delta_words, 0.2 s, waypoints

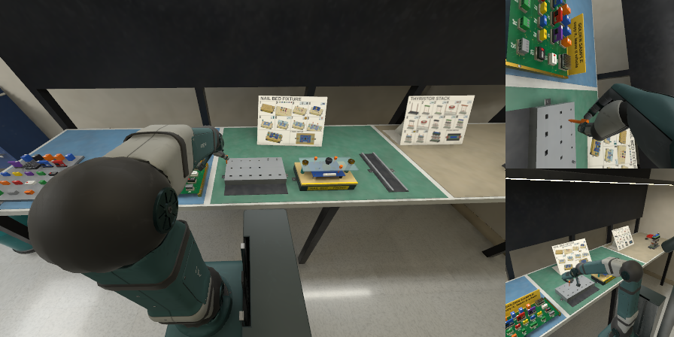R -118 455 564, 43 85 31, -59 0 81, 1, tips 16 35 125, 16 58 125, 6 45 62. Base. Head -92 43. Camera 648, 0 68 73, 100 0 0

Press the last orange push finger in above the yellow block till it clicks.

R right 1 tipaway 0 close 1t501509498i501492497m500500500 B468500500
